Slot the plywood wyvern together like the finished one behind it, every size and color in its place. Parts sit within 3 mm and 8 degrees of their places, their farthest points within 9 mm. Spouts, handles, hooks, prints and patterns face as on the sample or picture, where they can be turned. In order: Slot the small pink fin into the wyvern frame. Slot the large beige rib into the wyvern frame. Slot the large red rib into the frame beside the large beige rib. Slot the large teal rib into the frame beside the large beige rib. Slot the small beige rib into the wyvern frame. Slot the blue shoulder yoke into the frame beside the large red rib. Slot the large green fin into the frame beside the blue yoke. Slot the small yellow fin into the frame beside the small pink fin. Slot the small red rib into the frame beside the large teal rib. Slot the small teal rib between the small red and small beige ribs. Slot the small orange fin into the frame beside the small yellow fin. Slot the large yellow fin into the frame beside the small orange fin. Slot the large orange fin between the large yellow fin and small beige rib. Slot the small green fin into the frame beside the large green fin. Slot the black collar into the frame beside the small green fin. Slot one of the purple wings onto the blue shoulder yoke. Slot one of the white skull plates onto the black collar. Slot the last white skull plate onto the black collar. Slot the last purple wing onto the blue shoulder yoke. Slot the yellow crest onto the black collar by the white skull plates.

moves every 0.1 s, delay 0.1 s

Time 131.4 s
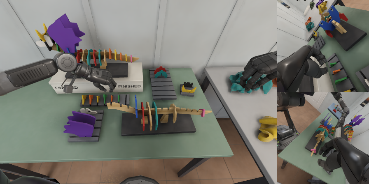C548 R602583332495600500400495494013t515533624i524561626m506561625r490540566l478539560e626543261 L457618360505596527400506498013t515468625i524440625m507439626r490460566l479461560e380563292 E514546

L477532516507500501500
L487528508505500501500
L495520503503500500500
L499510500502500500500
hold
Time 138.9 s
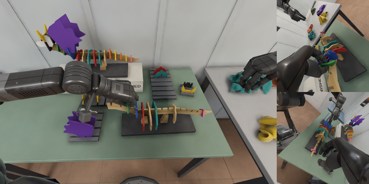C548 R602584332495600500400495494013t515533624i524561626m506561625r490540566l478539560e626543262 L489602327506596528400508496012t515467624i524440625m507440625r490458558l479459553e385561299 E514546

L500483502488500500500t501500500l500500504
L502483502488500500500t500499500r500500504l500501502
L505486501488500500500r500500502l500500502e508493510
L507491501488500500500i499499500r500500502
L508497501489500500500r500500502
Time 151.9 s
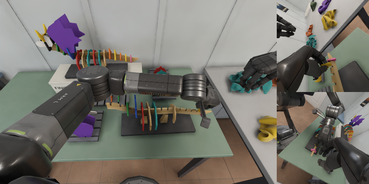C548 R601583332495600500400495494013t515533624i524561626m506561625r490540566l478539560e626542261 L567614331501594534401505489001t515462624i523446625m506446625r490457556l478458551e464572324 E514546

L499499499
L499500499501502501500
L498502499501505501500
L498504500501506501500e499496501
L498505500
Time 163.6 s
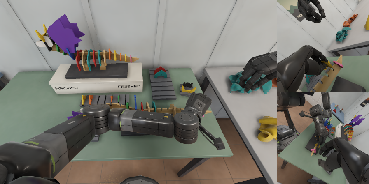C548 R601584332495600500400495494013t515533624i524561626m506561625r490540566l478539560e626543261 L565615331524585547440551439000t516453622i526443627m505453623r490457556l478458551e461602310 E514546

L499498500497502501500t502480490m500506496
Lm500507496
Lt502479490
Lm499508496
L498500500t499480490m498508496
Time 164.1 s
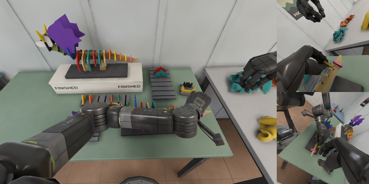C548 R601584332495600500400495494013t515533624i524561626m506561625r490540566l478539560e626543261 L565615331524586544438549438000t517453623i527442627m507454623r490457556l478458551e461601310 E514546

L498501500502501501500t499479489i494518493
L498503499503502503500t499478489m498508495
L498504499
L499505499
L499505499
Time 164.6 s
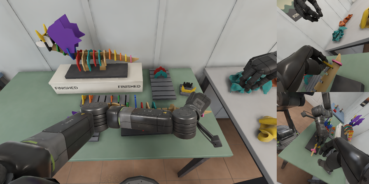C548 R601584332495600500400495494013t515533624i524561626m506561625r490540566l478539560e626543262 L564617332523586546436549441000t515452622i526443627m504455622r490457556l478458551e460602310 E514546

L498504499
L498505499i494519493
L499506500
L499506500
L499507500t503481491i495520492
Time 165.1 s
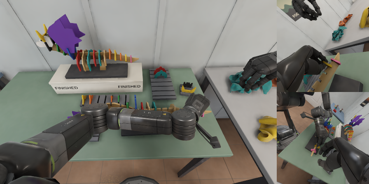C548 R601584332495600500400495494013t515533624i524561626m506561625r490540566l478539560e626543262 L564619332523586546436549441000t514452622i525442627m504455622r490457556l478458551e460603310 E514546

L499507500
L499507500e500499500
L499507500
L499506500
hold
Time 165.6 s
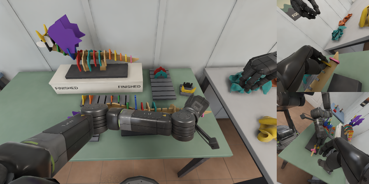C548 R601584332495600500400495494013t515533624i524561626m506561625r490540566l478539560e626543262 L565620332523586546436549441000t514451622i526443627m504455622r490457556l478458551e460603310 E514546

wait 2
L498502499t504484492i495519492m501507496
L498499499t504486493i495518493m501506497
L499497499t503487494i494517493
L499494499t503489495i493514495m500504498
L499491499t503489495i494515494
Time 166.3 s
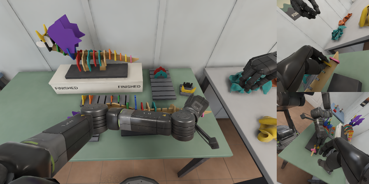C548 R601584332495600500400494494013t515533624i524561626m506561625r490540566l478539560e626543261 L564620331523586546436548441000t515452622i526443627m504455622r490457556l478458551e460602310 E514546

L498488499
L499485498
L499486498
L499492499497499501500
L499497501493497502500
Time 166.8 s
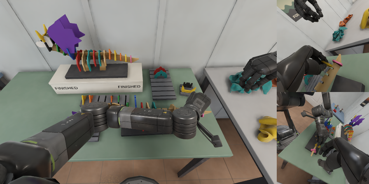C548 R601584332495600500400495494013t515533624i524561626m506561625r490540566l478539560e626543262 L564615331523586545436548441000t516454623i526443627m505456622r490457556l478458551e461601311 E514546

L500498502491496502500t504487494m500502499
L499498501491496502500
L499498500492497502500e508495502
L499498500492497502500
L499497501492497502500
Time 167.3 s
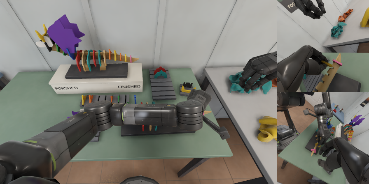C548 R601584332495600500400495494013t515533624i524561626m506561625r490540566l478539560e626543262 L564615332517593533438536430000t516454623i526443627m505456622r490457556l478458551e465599311 E514546

L499498501491496502500
L499498501491496502500
L500498501492497502500
L500498501492497502500e508492503
L499498501492497502500e507489505
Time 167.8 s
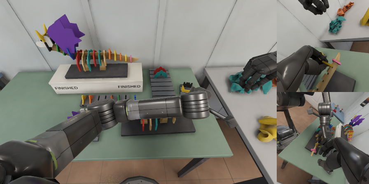C548 R601584332495600500400495494013t515533624i524561626m506561625r490540566l478539560e626543261 L564615332511598519442522422000t516454623i526443627m505456622r490457556l478458551e469597312 E514546

L499498501492496502500e506488505
L499498500492497502500
L499498499495498501500
hold
Lt505487494i495516493
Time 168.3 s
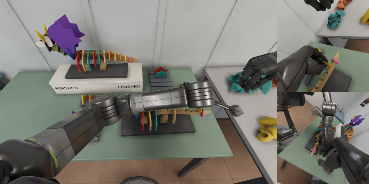C548 R601584332495600500400495494013t515533624i524561626m506561625r490540566l478539560e626543261 L564614332508599507445510417000t516454623i526443627m505456622r490457556l478458551e471593313 E514546

hold
hold
L499499499503502500500e497498503
L499500499507505499500e493499504
L498500499510507498500
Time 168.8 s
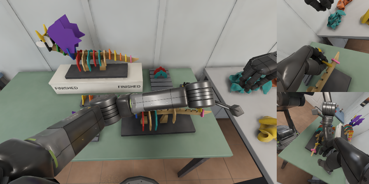C548 R601584332495600500400495494013t515533624i524561626m506561625r490540566l478539560e626543261 L564614332508599510444513418000t516454622i526443627m505456622r490457556l478458551e469593314 E514546

L498500498511508498500
L499500498511508498500
L499501498511508498500
L499501498510507498500
L499500498508506498500
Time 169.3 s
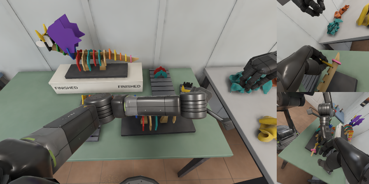C548 R601584332495600500400495494013t515533624i524561626m506561625r490540566l478539560e626543261 L564615332514595528434530431000t516454622i526443627m505456622r490457556l478458551e464594314 E514546

Lt506487495m500501500
L498499500502501499500
hold
L499499499
hold
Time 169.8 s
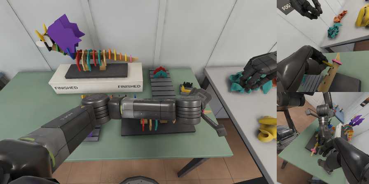C548 R601584332495600500400495494013t515533624i524561626m506561625r490540566l478539560e626543261 L565615332517593533431535436000t516454623i526443627m505455623r490457556l478458551e462595314 E514546

L499500499
L499502499500501500500
L499504498
L498504499
L498503499
L499503499
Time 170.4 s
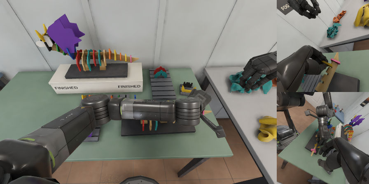C548 R601584332495600500400495494013t515533624i524561626m506561625r490540566l478539560e626543261 L564617332517593532431535437000t516454623i526443627m505455623r490457556l478458551e462596314 E514546

L499503499
L499503499
L499504500
hold
hold
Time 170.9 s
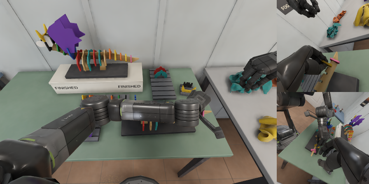C548 R601584332495600500400495494013t515533624i524561626m506561625r490540566l478539560e626543262 L565618332517593533431535437000t516453623i526443627m505455623r490457556l478458551e462596314 E514546

hold
L498502500500500500500t507484493i494519493m500503498
Lt508483492i494519492
L499504500
L499505500i494520492
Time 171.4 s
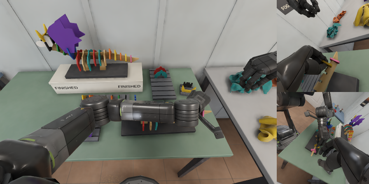C548 R601584332495600500400495494013t515533624i524561626m506561625r490540566l478539560e626543262 L565618332518593533431535437000t516453623i527443627m505456623r490457556l478458551e462597314 E514546

L499506499
L499506499t505484493i492519492m500505496
L499506499
L499506500t507484493i491517493
L499506499t505484492i494522491m499503498
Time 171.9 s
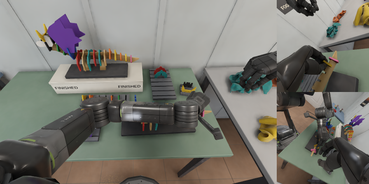C548 R601584332495600500400495494013t515533624i524561626m506561625r490540566l478539560e626543262 L565620332518593533431536437000t518454623i524441627m506459620r490457556l478458551e462597313 E514546

L499506499t504483492m500499501
hold
Lt504483492i500525490m500497502
hold
Lt503482492m500496503
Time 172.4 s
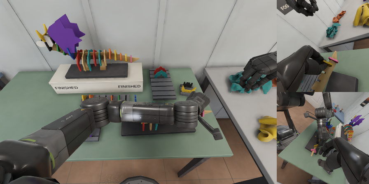C548 R601584332495600500400495494013t515533624i524561626m506561625r490540566l478539560e626543262 L565620332518593533431536438000t516454623i515439627m505460619r490457556l478458551e462598313 E514546

Lt503483493i504526490m500500501
L498504501t502491497i504517495
L498500501t501500500i499500500m500500499e501496502
L499498501t500501500i495498500m500499500
L499497502t500502500i496498500m500498500
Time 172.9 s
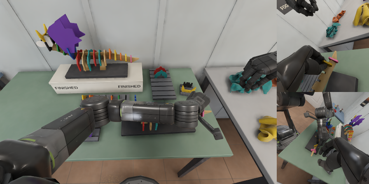C548 R601584332495600500400495494013t515533624i524561626m506561625r490540566l478539560e626543262 L565620332517593533431535437000t517455623i517437628m505460619r490457556l478458551e462596314 E514546

L500495502t499502499i498499499m500497500
L500494502t499503500i499499499m500495501
L500492501t498511500i502495498m501485503r500500503l500501501
L500491500t498515501i505493498m501484505r500503506l501502505
L500490500t498512501i506498499m501482505r500502504l500502504
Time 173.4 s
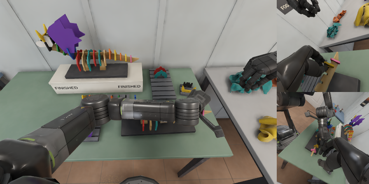C548 R601584332495600500400495494013t515533624i524561626m506561625r490540566l478539560e626543261 L565617333517593533431535437010t516465624i518432626m505448621r490458559l478459552e462595314 E514546

L499489499t499505501i503503500m501488504r500503504l501502506
L499488499i503504500r500502503l500501504
L499486499i502503500l501501504
L499488499r500500502l500500502
L499493499m500499500
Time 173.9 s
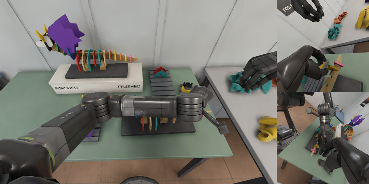C548 R601584332495600500400495494013t515533624i524561626m506561625r490540566l478539560e626543261 L565611333517593533431535437020t515471624i523435626m506437625r490461564l479461559e463593316 E514546

Lr500499501l500500501
Lr500499501
Lr500499501
R498498499 L498498499t500497500i500504500m500503500r500500501
R495496499 L496490500t500496499i500503499m500502499
R489494499 L493482501499501501500t501488497i499506498m500505498r500500499l500499498
R477502499 L482474503497502502500t500499500i500502500m500501500r500500501l501500500
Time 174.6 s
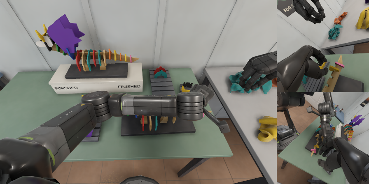C548 R600583332495600500400495494013t515533624i524561626m506561625r490540566l478539560e625542261 L564608333517593532431535437015t515468624i523439625m506438625r490460566l479461560e463591317 E514546

R466513500 L469470506496502502500t501493498i500504499m500503499r500500499l500500499e478482513
R458522500 L457472509496502502500t501489496i499507498m499506498r500500497l500500497e466483513
R454525500 L450475510496502502500t500501500i501500500m500500501r499500500l500500501e459486510
R455528499500500501500 L447478510495502503500t499507502i501496501l500500501e455487507
R457530500 L446479510495502503500i501495502r500500502
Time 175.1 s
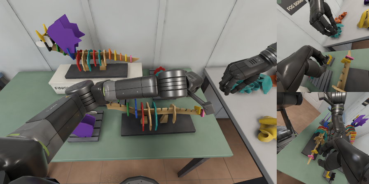C548 R581592332495600499400495494013t515533624i524561626m506561625r490540566l478539560e625546263 L545595336515596525427528437001t516459622i523443624m506442624r490460564l479461558e444583322 E514546

R464534500 L447480509495502503500r500500501
R472535499 L447480510495502503500
R483529499 L447480510496502503500
R492521499 L446480510496502502500
R498510499e499502501 L446480510495502502500
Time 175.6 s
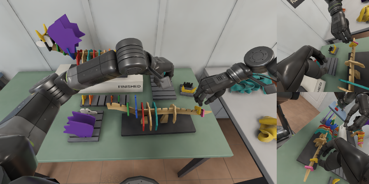C548 R567609332494600499400494494013t515533624i524561626m506561625r490540566l478539560e623554267 L518585341511598517424519438013t515467624i524440626m506440625r490460566l478461559e420577319 E514546

L447480510495502503500
L447480510495502503500
L446481510495502503500
L449483510495502503500
L454487509496502503500
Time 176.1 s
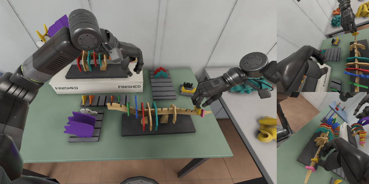C548 R567612332494600500400494494013t515533624i524561626m506561625r490540566l478539560e623553267 L489576347507599508421510440013t515467624i524440626m506440625r490460566l478461559e400570310 E514546

L467496506497501502500
L480504503
L493505500499500501500
L499501499
L501499499
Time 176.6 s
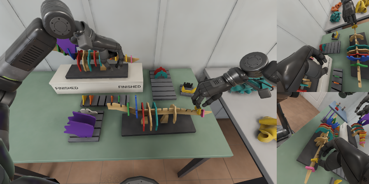C548 R567611332494600499400494494013t515533624i524561626m506561625r490540566l478539560e623553267 L477575349505600504420506441013t515467624i524440626m506440625r490460566l478461559e394569306 E514546

R500499499
hold
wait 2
L501499499
R501499499
L501499499
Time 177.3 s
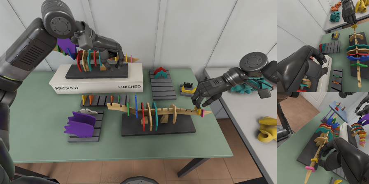C548 R567611332494600500400494494013t515533624i524561626m506561625r490540566l478539560e623553267 L477575349504600504420506441013t515467624i524440626m506440625r490460566l478461559e394569306 E514546

hold
hold
hold
R501500496505500500500
R501501493511500500500
R501505493514500501500
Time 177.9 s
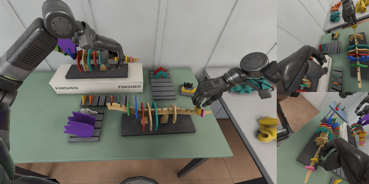C548 R568612331494600504400494494013t515533624i524561626m506561625r490540566l478539560e626554264 L477575349504600504420506441013t515467624i524440626m506440625r490460566l478461559e395569306 E514546

R501508496513500501500
R501511499508500501500
R500512502 L500499499
R499511502
R499508501t500501500i500497500m500497500
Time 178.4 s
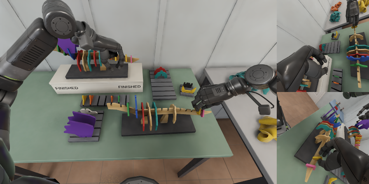C548 R568617332493598519400494493013t515533624i524561626m506561625r490540566l478539560e628558260 L477575349504600504420506441013t515467624i524440626m506440625r490460566l478461559e394569306 E514546

R500504500t500504500i500495500m500495500
Ri500494500
Ri500494500m500495500
Rt500503501i500494500m500500499
Rt500502500m500500499
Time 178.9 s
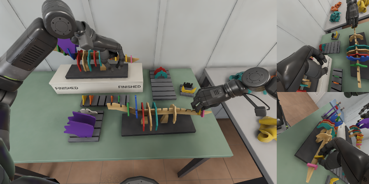C548 R568619332493598519400494493005t515536624i524554626m506557626r490540566l478539560e628558260 L477575349504600504420506441013t515467624i524440626m506440625r490460566l478461559e395569306 E514546

R500498499t501508498i499496498m500495498r500500499l501500499
R500497499t502517493i497492496m499490496r500500497l501500497
R500495499499500500500t503524489i497488494m499487494
R500492501495500499500r500500497
R500490502490500499500i497486494m499488494r500500497l501501497e492491515
